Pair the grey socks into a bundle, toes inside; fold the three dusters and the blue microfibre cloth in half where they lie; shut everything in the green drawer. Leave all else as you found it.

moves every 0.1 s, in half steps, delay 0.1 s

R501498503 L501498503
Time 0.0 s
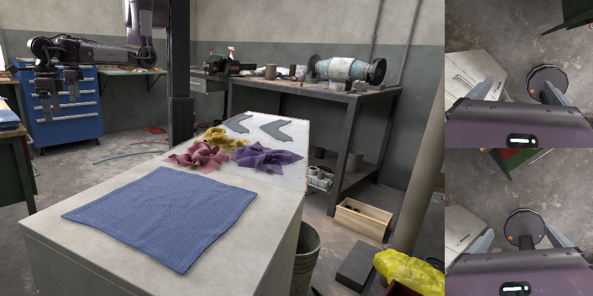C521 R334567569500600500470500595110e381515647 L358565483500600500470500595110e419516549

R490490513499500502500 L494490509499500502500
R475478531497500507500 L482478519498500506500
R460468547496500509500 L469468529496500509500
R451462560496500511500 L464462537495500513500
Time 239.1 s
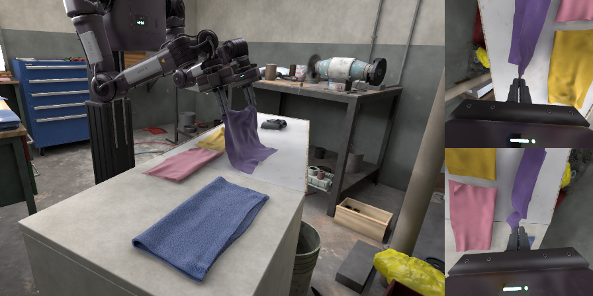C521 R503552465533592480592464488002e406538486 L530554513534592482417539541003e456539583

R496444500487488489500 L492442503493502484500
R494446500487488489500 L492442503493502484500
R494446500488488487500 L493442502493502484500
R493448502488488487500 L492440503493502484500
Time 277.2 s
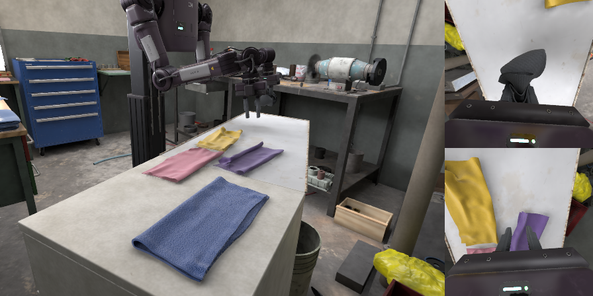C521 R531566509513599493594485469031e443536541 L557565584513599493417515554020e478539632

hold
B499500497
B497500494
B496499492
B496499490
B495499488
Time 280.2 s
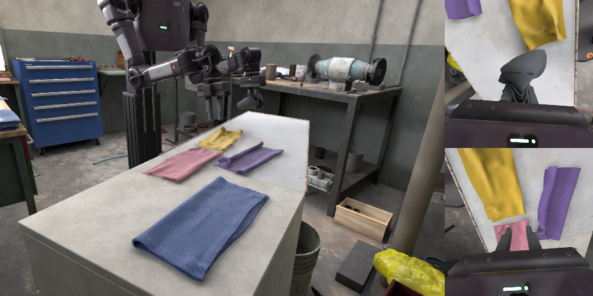C521 R495566494511599490585485450031e416536545 L537565561511599490431515571020e470539625

B493499483
B493499484
B493499485
B494499486
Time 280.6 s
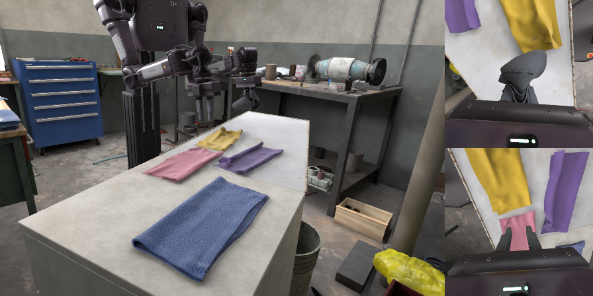C521 R486566492511599489582485445031e410536547 L532565557511599490434515574020e468539624

B495499487
L500500500500500500497 B496499489
B496499492
L497498501 B497499494
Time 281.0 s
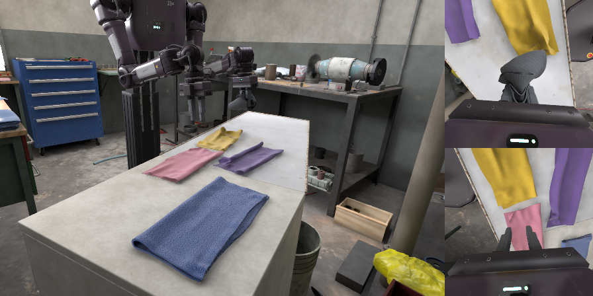C521 R479566490510599489580485442031e406536548 L528565553510599490437515576020e467539623

B499500496
hold
B499500498
B498500496
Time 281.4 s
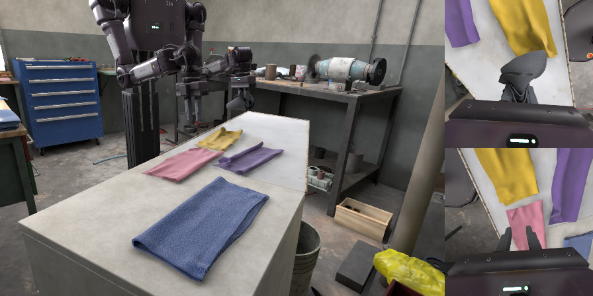C521 R477566490510599489579485441031e404536549 L526565552510599489438515577019e466539623

B497499494
B496499491
L497498501 B495499489
B494499487
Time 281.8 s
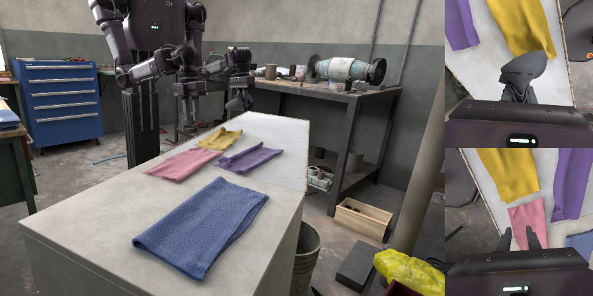C521 R473566489510599489578485439031e401536550 L523565551510599489440515579019e465539623

B494499486
B494499484
B493499483
B493499483
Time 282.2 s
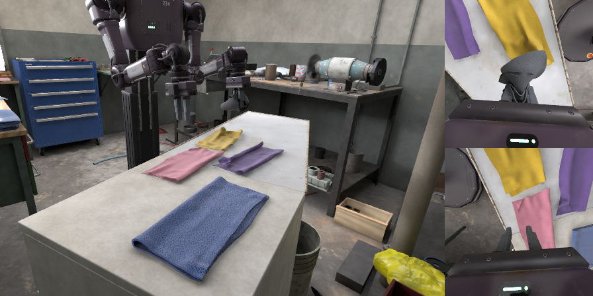C521 R466566488509599488576485436031e397536551 L519565548510599489443515581019e464539622

B493499484
B493499485
B493499486
B494499487
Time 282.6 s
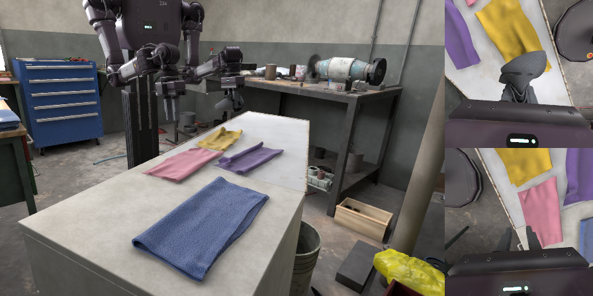C521 R457566487509599488572485433031e392536554 L513565544509599488447515584019e462539621

B495499488
B496499490
B497499492
B498500495
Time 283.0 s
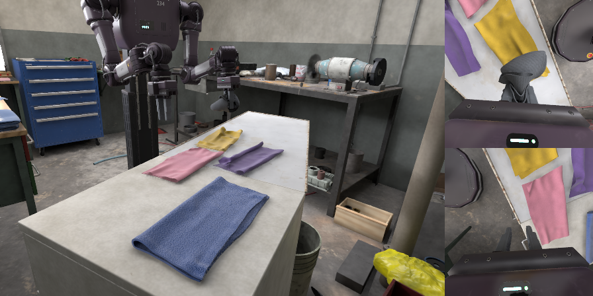C521 R451566487508599487570485430031e388536556 L509565542509599488450515586019e460539621

hold
B500500499
B499500497
B498499495
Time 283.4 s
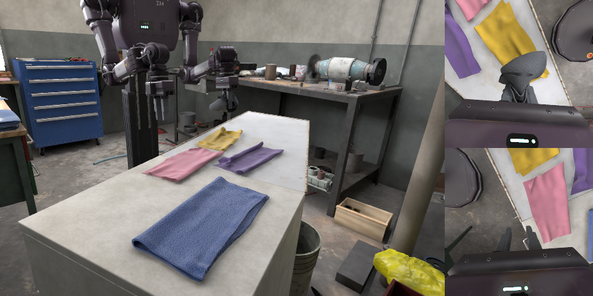C521 R449566487508599487569485429031e387536557 L508565541508599488451515586019e460539620

B496499492
B495499490
B495499488
B494499486
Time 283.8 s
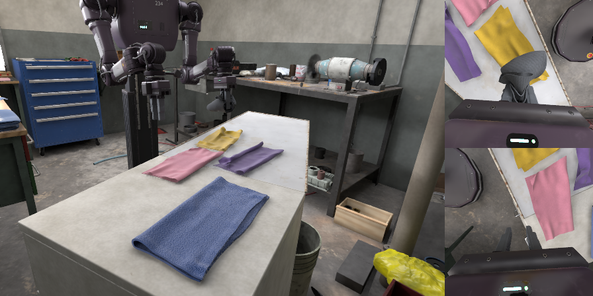C521 R445566487508599487567485428031e384536558 L505565540508599488453515587019e458539620

B493499485
B493499484
B493499484
B493499483
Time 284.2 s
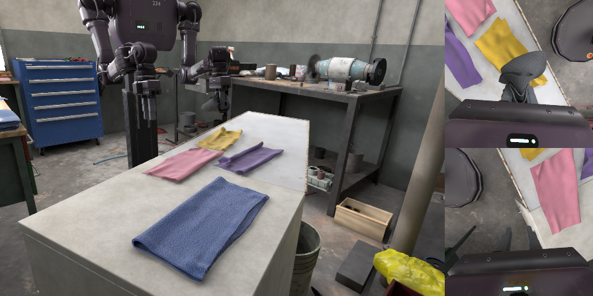C521 R437566487507599487564485425031e379536561 L499565537508599487457515589019e457539620

B493499484
B494499485
B494499486
B495499487
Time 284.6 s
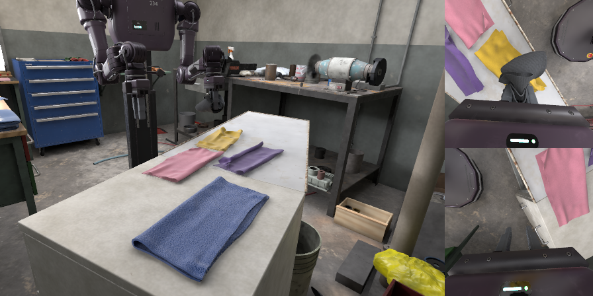C521 R428566488507599487560485422031e375536565 L493565535507599487462515591019e454539619

B495499489
B496499492
B497500494
B499500496
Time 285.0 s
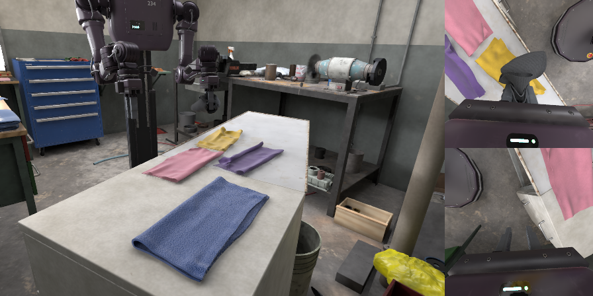C521 R422566489506599486558485420031e371536567 L488565533507599487465515592019e453539619

hold
B499500499
B498500496
B497499493
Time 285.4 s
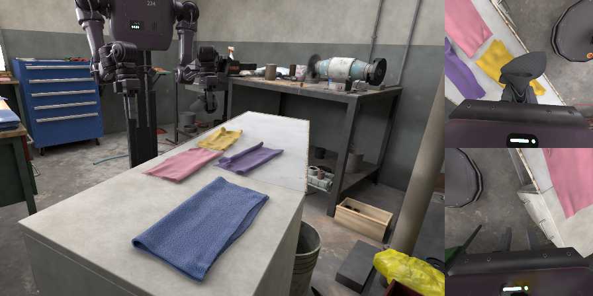C521 R421566489506599486557485419031e371536568 L487565533506599487466515593019e453539619

B496499491
B495499489
B495499487
B494499485
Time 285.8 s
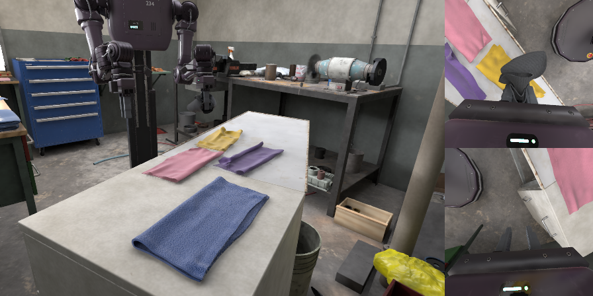C521 R416566490506599486555485418031e368536570 L484565532506599487468515594019e451539619

B493499484
L499498502500502500497 B493499484
B493499484
B493499484
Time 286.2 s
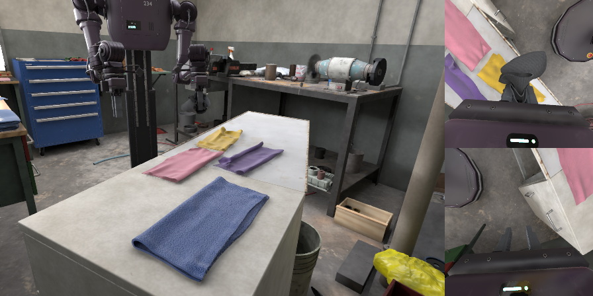C521 R408566491505599486551485415031e364536574 L478565530505599486473515595019e449539619

B493499484
B494499485
B494499487
B495499489
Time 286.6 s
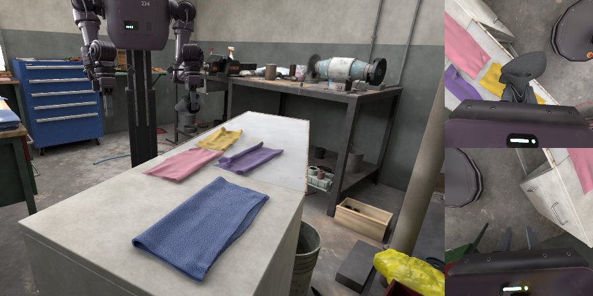C521 R399566494504599486546485413031e359536579 L470565529504599486478515597018e447539618

B496499490
B497500492
B498500495
hold
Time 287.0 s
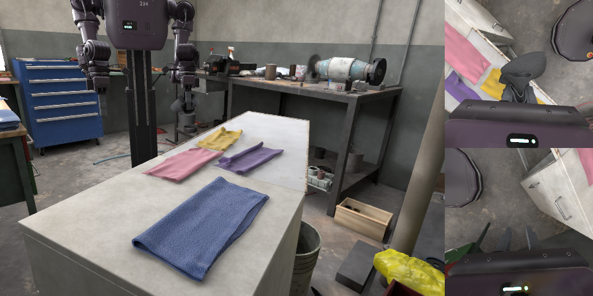C521 R395566495504599486544485411031e357536580 L467565528504599486481515597018e446539618

B499500499
B499500497
B498499494
B496499492
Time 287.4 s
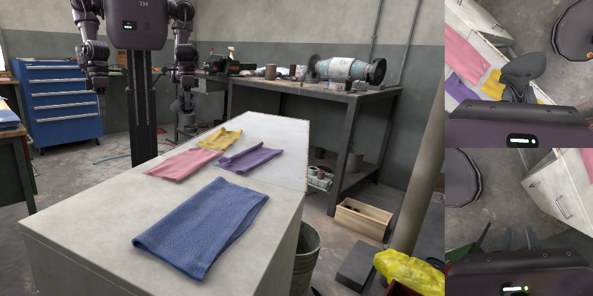C521 R394566495504599486543485411031e356536581 L466565528504599486482514597018e445539618

B495499490
B495499488
B494499486
B493499485
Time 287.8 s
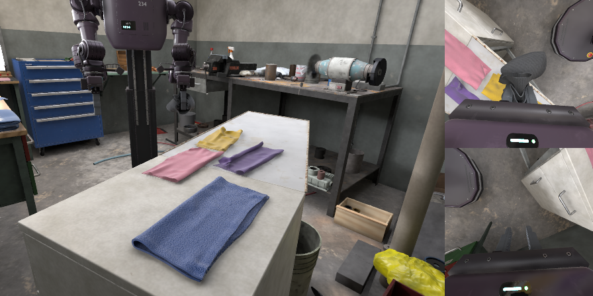C521 R388566497503599485541485410031e354536584 L462565528504599486485515598018e444539619

B493499484
B493499483
B493499483
B493499484
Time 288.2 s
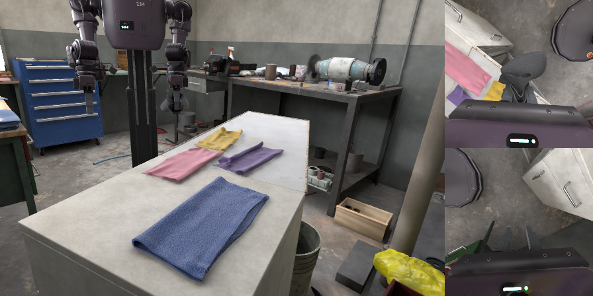C521 R380566500503599485536485408031e350536589 L455565527503599486489515598018e442539619

B494499485
B494499486
B495499488
B496499490
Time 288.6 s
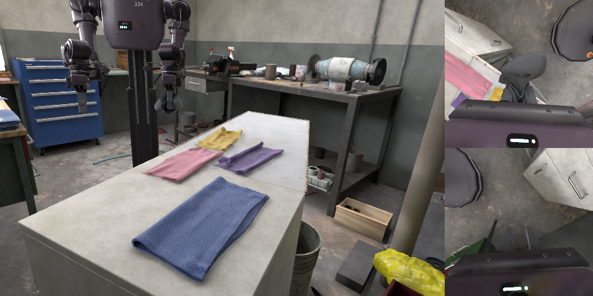C521 R373566503502599485532485406031e346536593 L449565527502599486494515599018e440539619

B496499492
B497500494
B499500497
B500500498
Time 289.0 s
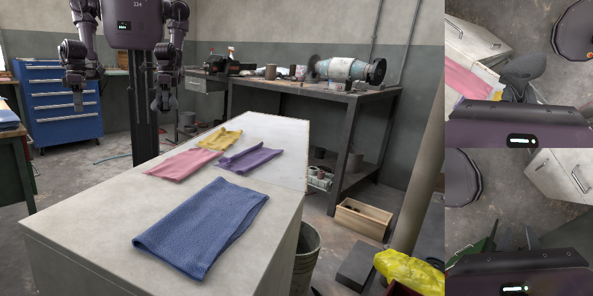C521 R368566505502599485529485405031e345536596 L445565527502599486497515599018e438539619

B499500498
B498500496
B497499493
B496499490
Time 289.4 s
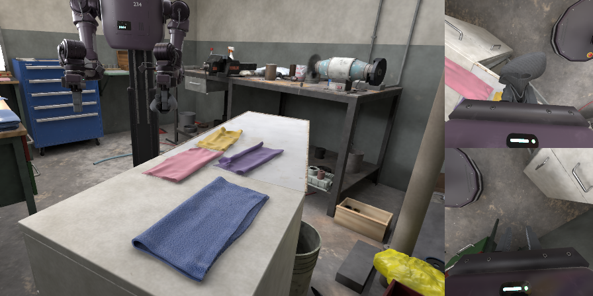C521 R367566506501599485528485405031e344536597 L444565526502599486497514599018e438539619

B495499489
B494499487
B494499486
B493499484
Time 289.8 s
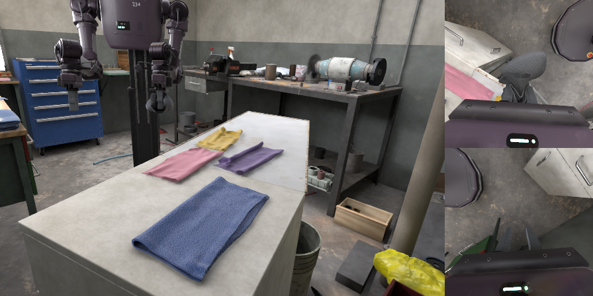C521 R362566509501599485525485404031e342536600 L439565527501599485501514599018e436539620

B493499484
B493499484
B493499484
B493499484
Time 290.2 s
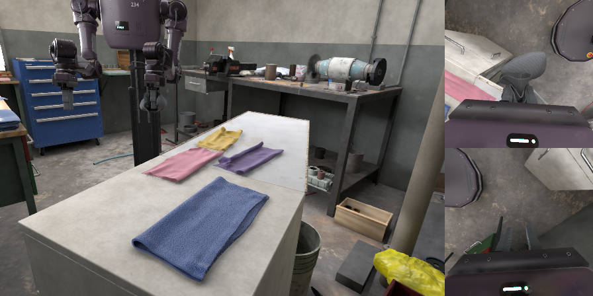C521 R354566513500599485520485403031e339536605 L433565527501599485506515599018e434539620

B494499485
B494499487
B495499489
B496499490
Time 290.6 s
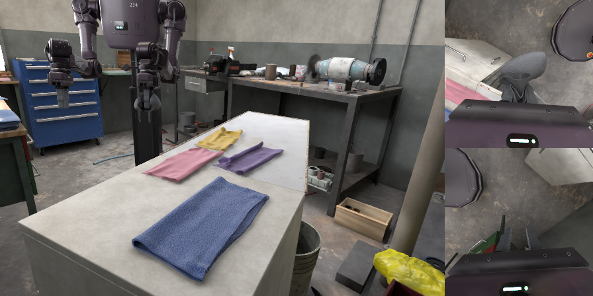C521 R348566517499599485516485402031e336536610 L426565528500599485510515598017e432539621

B497499492
B498500495
hold
B500500499
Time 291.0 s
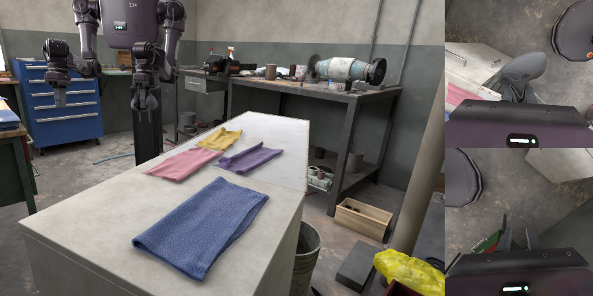C521 R344566520499599485514485402031e335536613 L423565529500599485513515598017e431539621

B499500497
B497499494
B496499492
B496499490
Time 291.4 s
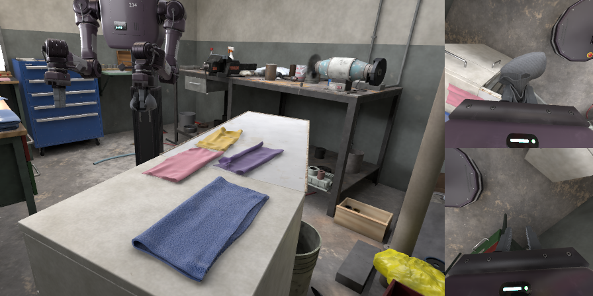C521 R343566520499599485513485402031e335536614 L422565528499599486514514598017e431539621

B495499488
B494499486
B493499485
B493499484
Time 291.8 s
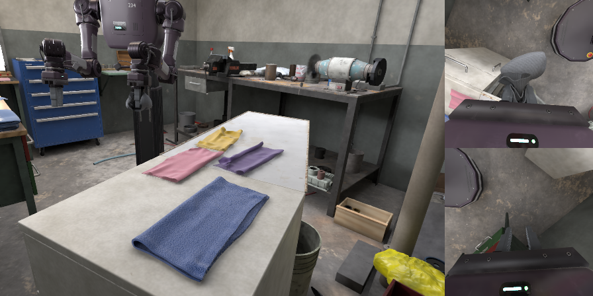C521 R338566525498599485509485401031e333536618 L417565530499599486517514597017e429539622

B493499483
B493499483
B493499484
B493499485
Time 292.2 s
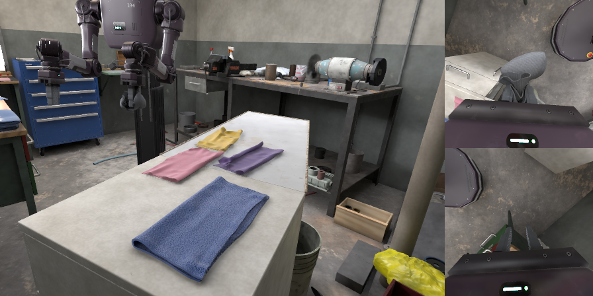C521 R331566530498599485504485401031e331536624 L410565532498599486522515596017e427539623

B494499486
B495499488
B496499490
B497499492
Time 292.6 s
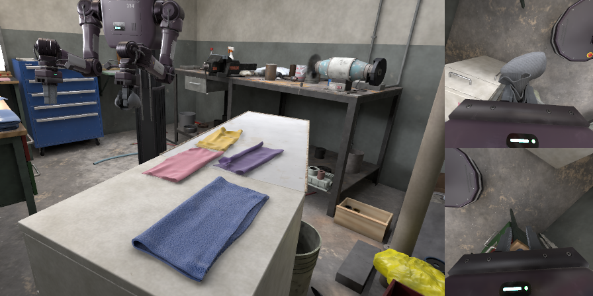C521 R325566536497599485500485401031e329536629 L405565533497599486526515595017e426539623

B497500494
hold
B500500499
B500500498
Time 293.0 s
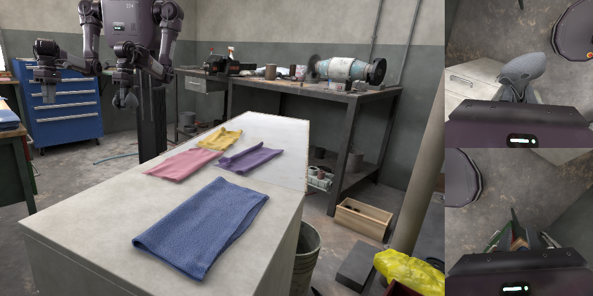C521 R323566538497599485498485401031e329536631 L402565534497599486528515595017e425539624

B499500497
B497499495
B497499493
B496499491
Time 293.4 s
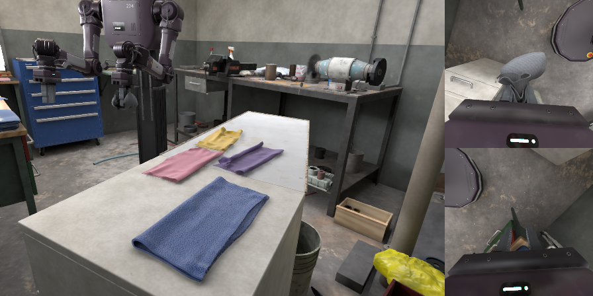C521 R322566539496599486497485401031e328536632 L401565534497599486529514595017e425539624

B495499489
B494499488
B494499486
B494499485
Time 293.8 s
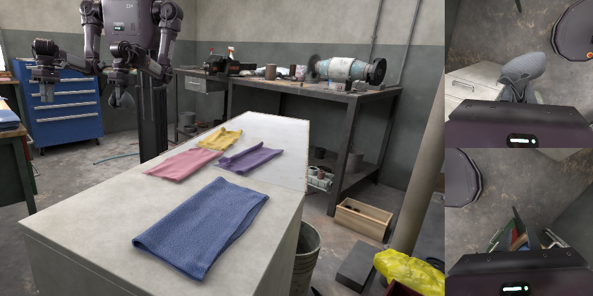C521 R318566543496599486494485401031e327536636 L397565536497599486532514594017e423539625

B493499483
B492499481
B491499480
B491499479
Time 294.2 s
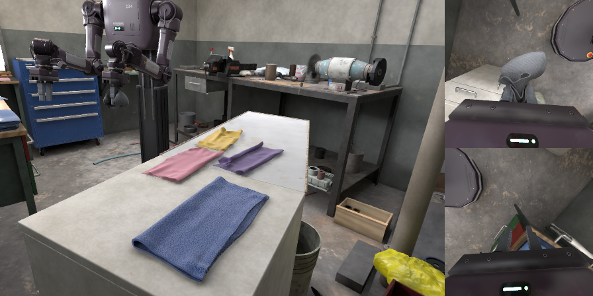C521 R311566550495599486489485402031e326536642 L390565539496599486537514592017e421539626

B491498478
B490498477
B489498476
B489498474
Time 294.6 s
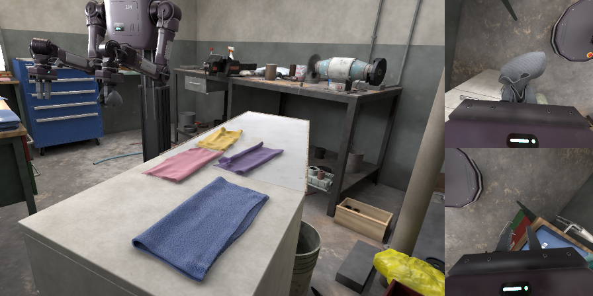C521 R304566559494599486482485403031e325536651 L382565543495599486543514589017e419539628

B489498474
B489499474
B488499473
B488498472
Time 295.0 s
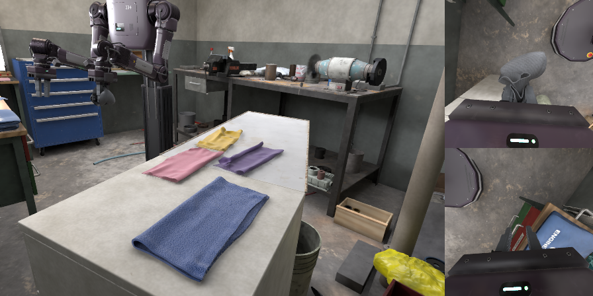C521 R296566571493599487474485404031e324536660 L372565548494599487550515585017e416539630

B488498472
B488498472
B488498472
B488498472
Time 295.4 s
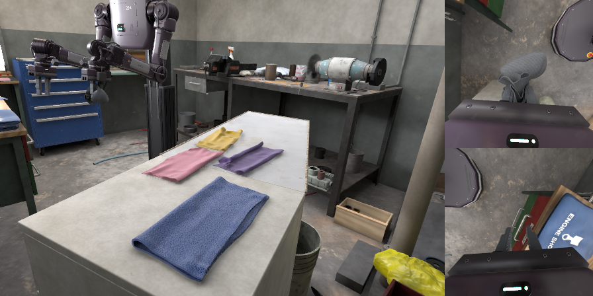C521 R288566586492599487465485407031e325536674 L362565556493599487558515580017e413539634

B488498472
B488498472
B488498473
B488498473
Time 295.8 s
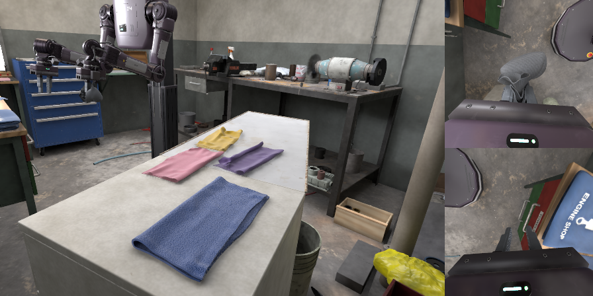C521 R282566598491599488458485410031e326536681 L354565563492599488564514576017e411539636

B489499474
B489499475
B490498476
B490498477
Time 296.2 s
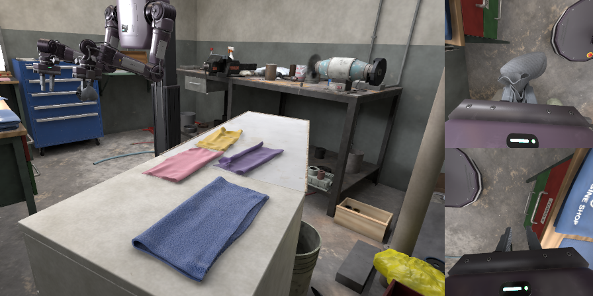C521 R278566612490599489451485414031e328536691 L346565571491599489570515570017e409539639

B490499478
B491499479
B492498480
B492498481
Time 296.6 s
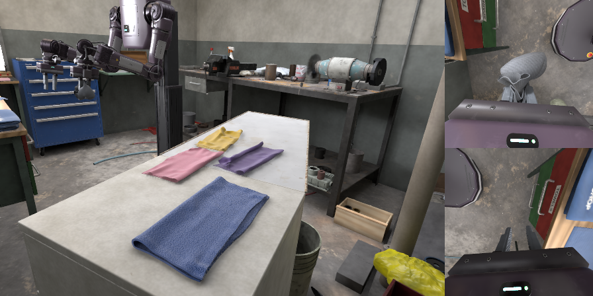C521 R275566624489599489445485418031e330536699 L340565578490599489574515565017e407539642

B492499483
B493499485
B494499486
B495499488
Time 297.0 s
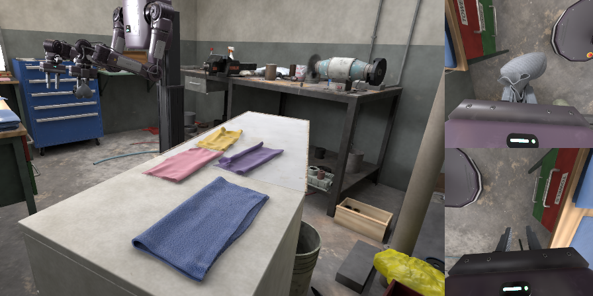C521 R273566633489599490441485421031e332536706 L335565584489599490578515561017e406539644

B496500489
B497500491
B497499493
B497499495
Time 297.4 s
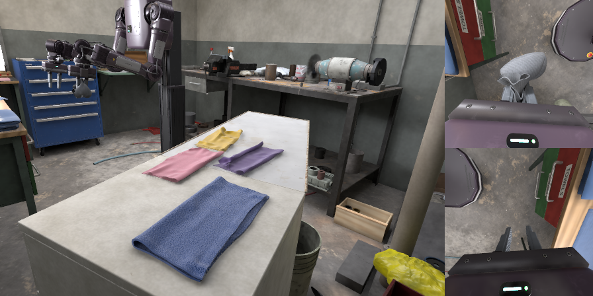C521 R272566639489599490438485423031e333536709 L333565587489599490580515558017e405539645

B498500497
hold
hold
hold
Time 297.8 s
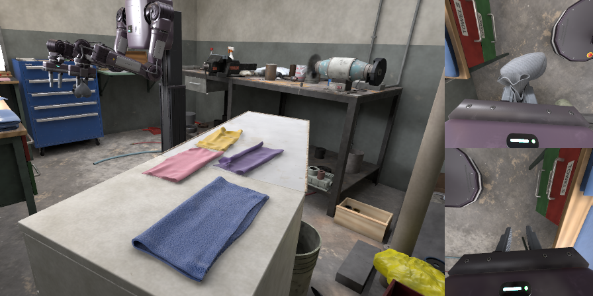C521 R272566641488599490438485423031e334536711 L332565589489599490580515558017e405539646

hold
hold
hold
hold
hold
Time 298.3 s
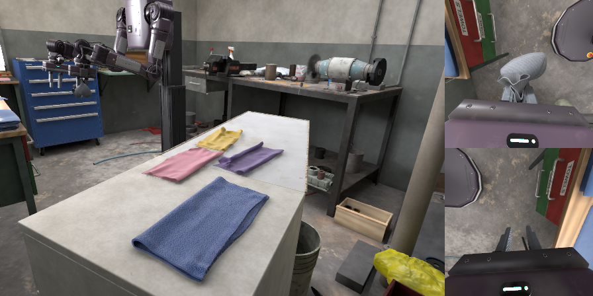C521 R272566641488599491438485423031e334536711 L332565589489599490580515558017e405539646

hold
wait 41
R497502481490500505503 L497482501495498507497
R491508462477500508500 L496466500491498512500
R490510460474500511500 L496460500489498513500
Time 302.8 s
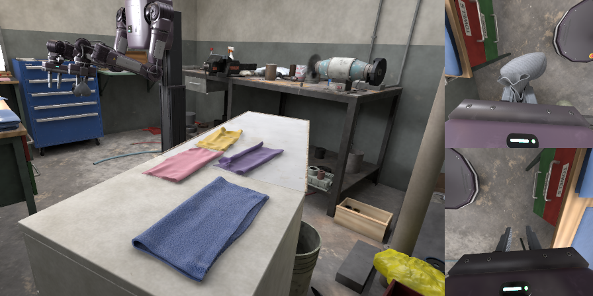C521 R271566637486598485438480424031e334536711 L331562589486598488579518558017e406539646

R488508459474502511500 L496458500488496515500
R487508456474502511500 L496460500490496515500
R490508455474500511500 L494460500490496513500
R489508457474500511500 L494460500489496513500
